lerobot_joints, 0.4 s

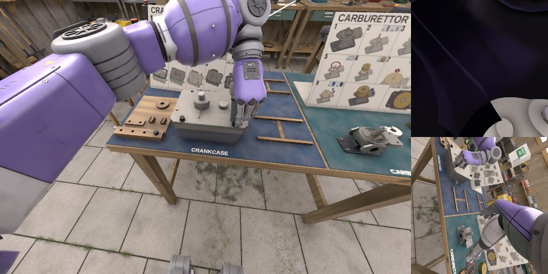R joints 80 137 -32 129 -48 46 137, 349 -386 242, 27 -32 -91, 76 65 0, 96, tips 15 -12 123, 21 106 124, 4 106 125, -13 107 122. L joints 124 6 -83 63 129 -109 -102, 456 -38 103, -7 -2 -100, 98 21 -7, 0, tips 23 -37 123, 16 -57 125, 7 -45 63, -11 -43 56. Torso joints 344. Base. Camera 186 10 355, 63 8 -77, 13 -99 0
{"right_j1.pos": 80.0, "right_j2.pos": 137.4, "right_j3.pos": -31.8, "right_j4.pos": 129.3, "right_j5.pos": -47.6, "right_j6.pos": 45.8, "right_j7.pos": 137.3, "right_grip.pos": 100, "right_thumb_x.pos": 15.0, "right_thumb_y.pos": -12.1, "right_thumb_z.pos": 123.1, "right_index_x.pos": 21.1, "right_index_y.pos": 105.7, "right_index_z.pos": 124.2, "right_middle_x.pos": 4.0, "right_middle_y.pos": 106.3, "right_middle_z.pos": 125.3, "right_ring_x.pos": -12.5, "right_ring_y.pos": 106.7, "right_ring_z.pos": 121.6, "left_j1.pos": 123.9, "left_j2.pos": 6.0, "left_j3.pos": -83.4, "left_j4.pos": 63.0, "left_j5.pos": 128.9, "left_j6.pos": -108.7, "left_j7.pos": -101.6, "left_grip.pos": 0, "left_thumb_x.pos": 23.5, "left_thumb_y.pos": -36.9, "left_thumb_z.pos": 123.4, "left_index_x.pos": 15.9, "left_index_y.pos": -56.7, "left_index_z.pos": 125.2, "left_middle_x.pos": 6.7, "left_middle_y.pos": -45.1, "left_middle_z.pos": 62.9, "left_ring_x.pos": -10.8, "left_ring_y.pos": -42.8, "left_ring_z.pos": 55.6, "t1.pos": 344.2, "forward.pos": 0.0, "left.pos": 0.0, "turn_left.pos": 0.0}

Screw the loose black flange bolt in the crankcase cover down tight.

{"right_j1.pos": 80.2, "right_j2.pos": 137.4, "right_j3.pos": -31.9, "right_j4.pos": 129.3, "right_j5.pos": -47.5, "right_j6.pos": 45.8, "right_j7.pos": 137.2, "right_grip.pos": 100, "right_thumb_x.pos": 14.9, "right_thumb_y.pos": -12.0, "right_thumb_z.pos": 123.1, "right_index_x.pos": 21.1, "right_index_y.pos": 105.6, "right_index_z.pos": 124.2, "right_middle_x.pos": 3.9, "right_middle_y.pos": 106.3, "right_middle_z.pos": 125.3, "right_ring_x.pos": -12.6, "right_ring_y.pos": 106.7, "right_ring_z.pos": 121.6, "left_j1.pos": 123.9, "left_j2.pos": 6.0, "left_j3.pos": -83.4, "left_j4.pos": 63.3, "left_j5.pos": 128.9, "left_j6.pos": -108.6, "left_j7.pos": -101.4, "left_grip.pos": 0, "left_thumb_x.pos": 11.3, "left_thumb_y.pos": -72.8, "left_thumb_z.pos": 103.4, "left_index_x.pos": 23.9, "left_index_y.pos": -16.8, "left_index_z.pos": 99.2, "left_middle_x.pos": 6.7, "left_middle_y.pos": -45.2, "left_middle_z.pos": 62.9, "left_ring_x.pos": -10.3, "left_ring_y.pos": -42.4, "left_ring_z.pos": 55.8, "t1.pos": 344.2, "forward.pos": 0.0, "left.pos": 0.1, "turn_left.pos": 0.0}
